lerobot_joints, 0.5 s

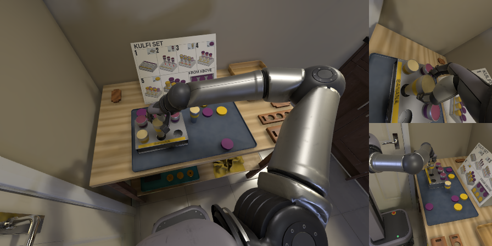R joints 116 51 62 123 -103 -43 38, 457 -39 961, 0 0 -100, 76 65 0, 40, tips 13 11 105, 20 64 105, 6 64 105, -8 36 47. Torso joints 762. Base. Head -19 55. Camera 119 -25 1424, 54 -19 -82, -33 -94 0
{"j1.pos": 116.0, "j2.pos": 50.8, "j3.pos": 61.5, "j4.pos": 122.7, "j5.pos": -102.9, "j6.pos": -43.3, "j7.pos": 38.4, "grip.pos": 49, "thumb_x.pos": 12.9, "thumb_y.pos": 11.4, "thumb_z.pos": 104.6, "index_x.pos": 20.4, "index_y.pos": 63.6, "index_z.pos": 105.0, "middle_x.pos": 5.8, "middle_y.pos": 63.9, "middle_z.pos": 105.2, "ring_x.pos": -8.2, "ring_y.pos": 35.9, "ring_z.pos": 46.9, "t1.pos": 762.5, "forward.pos": 0.0, "left.pos": 0.0, "turn_left.pos": 0.0, "pan.pos": -19.5, "tilt.pos": 55.2}

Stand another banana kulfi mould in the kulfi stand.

{"j1.pos": 115.6, "j2.pos": 50.5, "j3.pos": 61.2, "j4.pos": 122.4, "j5.pos": -103.9, "j6.pos": -42.9, "j7.pos": 39.1, "grip.pos": 31, "thumb_x.pos": 14.8, "thumb_y.pos": 38.2, "thumb_z.pos": 98.4, "index_x.pos": 18.8, "index_y.pos": 50.3, "index_z.pos": 102.1, "middle_x.pos": 5.2, "middle_y.pos": 50.5, "middle_z.pos": 101.2, "ring_x.pos": -8.2, "ring_y.pos": 35.4, "ring_z.pos": 47.2, "t1.pos": 762.5, "forward.pos": -0.3, "left.pos": -0.2, "turn_left.pos": 0.0, "pan.pos": -19.4, "tilt.pos": 55.1}
